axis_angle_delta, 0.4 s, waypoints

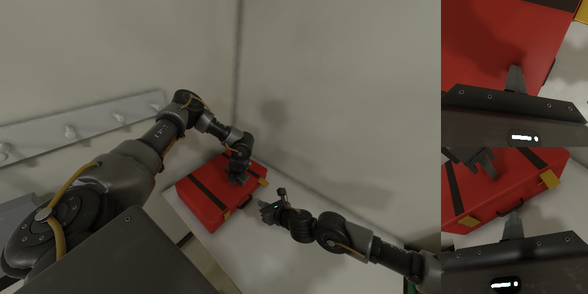R 509 135 930, 36 70 -61, 89 -45 0, 0. L 541 294 921, 20 16 -97, -10 -98 -19, 0. Base. Head 38 38. Camera 114 52 1527, 62 49 -61, 62 -79 0

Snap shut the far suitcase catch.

right position: 6.8 -0.2 0.1; rotation: 0.21 -0.15 -0.97 4.9
left position: 0.0 -0.2 -1.4; rotation: -0.88 0.46 -0.08 0.9; gripper: 0.0
base: 0.0 0.0 0.0
